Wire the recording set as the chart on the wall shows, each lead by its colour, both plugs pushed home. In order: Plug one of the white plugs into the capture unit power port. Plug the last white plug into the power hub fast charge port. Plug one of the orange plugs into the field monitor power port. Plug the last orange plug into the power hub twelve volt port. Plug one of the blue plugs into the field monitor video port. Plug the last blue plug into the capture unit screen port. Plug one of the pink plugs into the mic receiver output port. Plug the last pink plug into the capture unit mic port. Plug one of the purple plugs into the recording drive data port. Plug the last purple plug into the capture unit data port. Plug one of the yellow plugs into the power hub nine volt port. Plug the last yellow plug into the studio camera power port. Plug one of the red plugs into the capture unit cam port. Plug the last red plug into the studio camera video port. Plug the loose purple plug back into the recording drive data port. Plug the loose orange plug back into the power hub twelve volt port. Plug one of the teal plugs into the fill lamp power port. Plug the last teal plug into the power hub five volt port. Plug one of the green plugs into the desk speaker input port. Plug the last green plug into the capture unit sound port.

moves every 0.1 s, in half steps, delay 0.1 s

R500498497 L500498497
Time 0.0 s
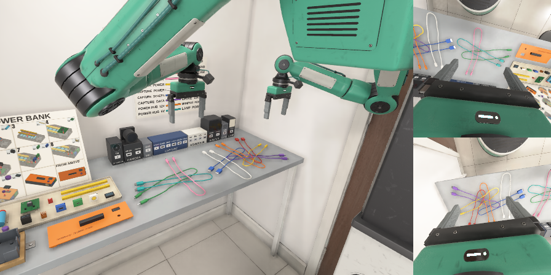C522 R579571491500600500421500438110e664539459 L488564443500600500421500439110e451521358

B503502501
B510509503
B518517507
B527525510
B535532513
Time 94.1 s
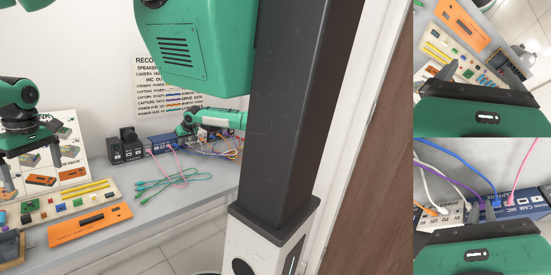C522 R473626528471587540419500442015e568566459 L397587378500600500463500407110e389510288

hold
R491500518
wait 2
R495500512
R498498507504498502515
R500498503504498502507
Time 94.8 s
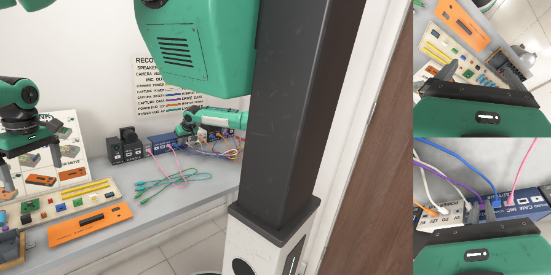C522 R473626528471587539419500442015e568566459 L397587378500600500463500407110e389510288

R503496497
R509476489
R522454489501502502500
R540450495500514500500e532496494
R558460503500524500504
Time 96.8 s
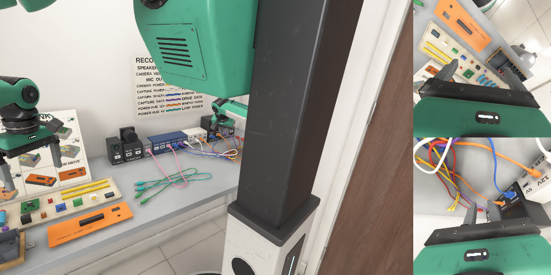C522 R533616543520587546408500540026e579568444 L397587378500600500463500407110e389510288

R572500520500538500500
R574500519500538500500
R577498519500538500500e496498517
R575498520502538499500e497498524
R572498520502536499500
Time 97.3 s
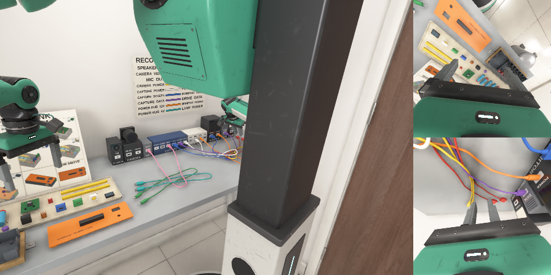C522 R553616549534587535429499570026e576568446 L397587378500600500463500407110e389510288

R572500517500536500500
R572500517500538500500
R572504517500538500500
R570510517500538500500
R554520511499534498500
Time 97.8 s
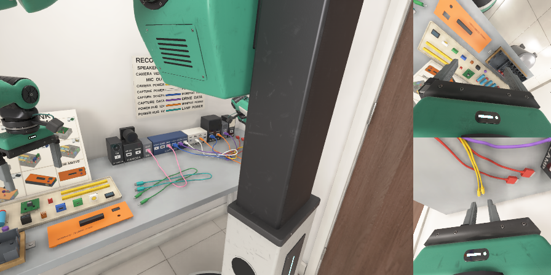C522 R573617554544587521458499591026e574567453 L397587378500600500463500407110e389510288

R535528507499528498500
R517522501500516500500
hold
hold
hold
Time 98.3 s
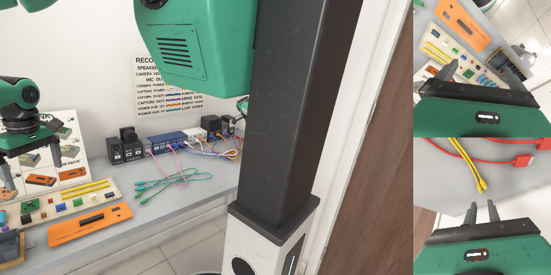C522 R581622557548587511478500597026e571566459 L397587378500600500463500407110e389510288

R523510502502496499500
R544524505502492499500
R539540503500490500500
R523550502500492500500
R507546499
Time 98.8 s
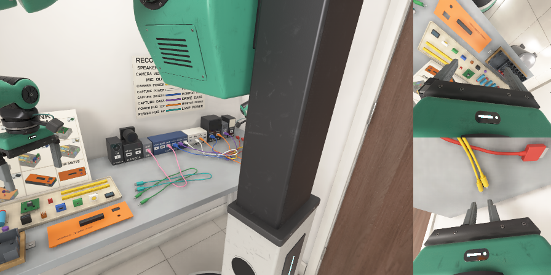C522 R587627557548587514473500596026e574565459 L397587378500600500463500407110e389510288

R497532500501498502500e499496508
R482516494
R470504489
R464502489
R468504490
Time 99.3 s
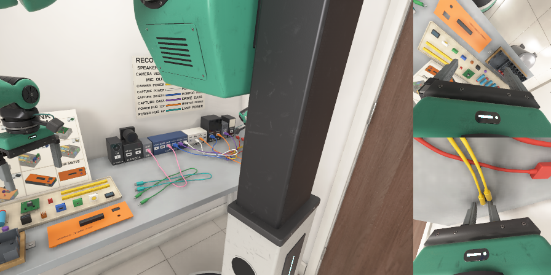C522 R585635557547587515471500596026e573565459 L397587378500600500463500407110e389510288

R482504494
R493504495498500501474
hold
hold
hold
hold
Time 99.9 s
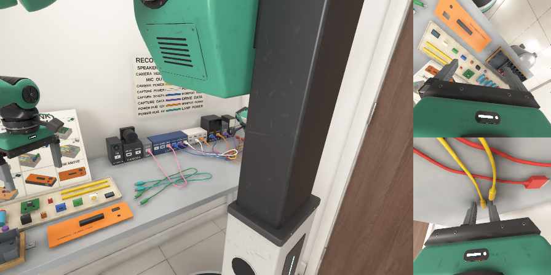C522 R581635556548587515471499596026e571566458 L397587378500600500463500407110e389510288

hold
R500504497
hold
hold
hold
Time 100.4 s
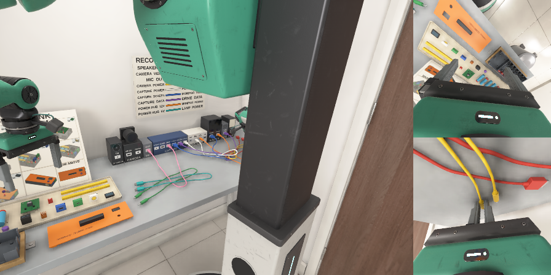C522 R580635555548587515471500596010e570566458 L397587378500600500463500407110e389510288

hold
R500486497
R497464497500498500500
R494446500500488500500
R490440498500476500500
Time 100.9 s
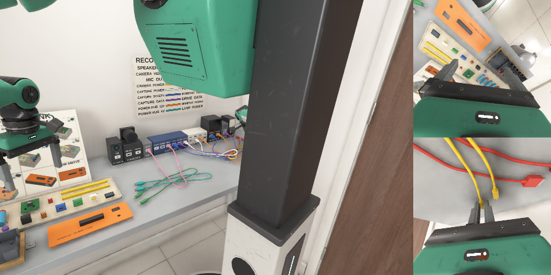C522 R580632555547587515470500595010e571566457 L397587378500600500463500407110e389510288

R479440494500468500500
R462448490500464500500
R451466486500462500500e528500474
R443482483500462500500e525500476
R440492482500464500500
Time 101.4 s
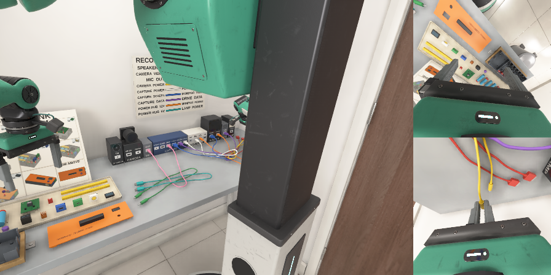C522 R571618553541587528443500582010e579567449 L397587378500600500463500407110e389510288

R438498482498464501500
R439500481500462500500
R439500481501462502500
R438500479500464503500
R436498481498464501500
